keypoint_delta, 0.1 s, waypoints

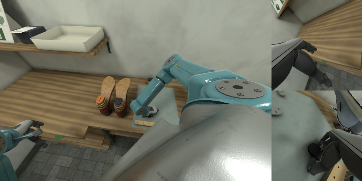R 106 632 301, 0 100 0, 95 0 31, 30, tips 16 15 107, 16 78 107, 6 44 74. L -426 442 117, 0 100 0, 67 0 -74, 96, tips 15 12 123, 21 -106 124, 4 -106 125. Base. Head -42 49. Camera 629, 0 76 65, 100 0 0

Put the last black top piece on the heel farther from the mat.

R500502499496500501504500503t500499500i500501500m500500499 L500501500 B500500500 E501500
